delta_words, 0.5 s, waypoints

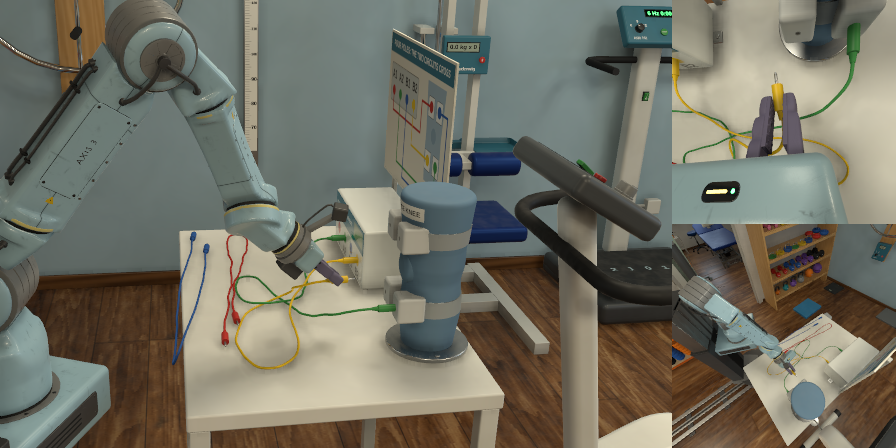R 18 562 1251, 69 68 25, 33 1 -94, 11. Base. Camera 673, 1 35 94, 100 -4 0

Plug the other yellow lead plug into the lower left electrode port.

R right 36 down 14 near 11 tipaway 1 cw 8 tipright 2 close 10
